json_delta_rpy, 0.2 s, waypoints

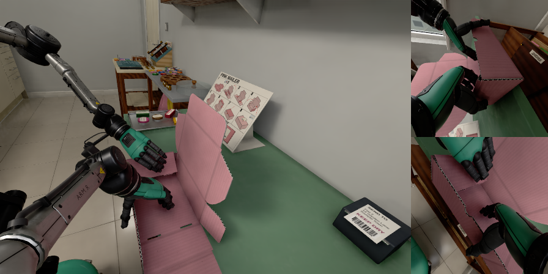R 417 -62 24, -10 -6 -99, 91 39 -12, 96, tips 16 -8 124, 21 106 124, 4 107 125, -13 107 122, -28 104 102. L 484 91 56, 69 -4 -73, -7 99 -13, 45, tips 15 -19 124, 18 -81 125, 4 -78 125, -12 -76 122, -27 -78 109. Base. Camera 375 -423 457, 43 76 -49, 89 -44 9

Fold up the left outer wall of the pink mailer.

{"right": {"position": {"x": -3.2, "y": -2.5, "z": -11.8}, "rotation": {"roll": -0.9, "pitch": 2.8, "yaw": -0.1}, "thumb": {"thumb_x": -1.0, "thumb_y": -1.4, "thumb_z": -0.5}, "index": {"index_x": 0.8, "index_y": 0.1, "index_z": -0.1}, "middle": {"middle_x": -0.1, "middle_y": 1.0, "middle_z": 1.4}, "ring": {"ring_x": 0.1, "ring_y": -0.8, "ring_z": 0.0}, "little": {"little_x": 0.0, "little_y": 0.2, "little_z": -0.1}}, "left": {"position": {"x": 4.5, "y": 5.2, "z": -20.2}, "rotation": {"roll": 4.0, "pitch": 1.4, "yaw": -2.7}, "grip": 0.34, "thumb": {"thumb_x": 0.6, "thumb_y": -1.0, "thumb_z": 0.6}, "index": {"index_x": 2.3, "index_y": 4.6, "index_z": 0.1}, "middle": {"middle_x": 0.0, "middle_y": -0.8, "middle_z": 0.0}, "ring": {"ring_x": 0.0, "ring_y": -0.2, "ring_z": 0.0}, "little": {"little_x": 0.1, "little_y": 0.2, "little_z": 0.0}}, "base": {"forward": -0.1, "left": 0.0, "turn_left": 0.0}}
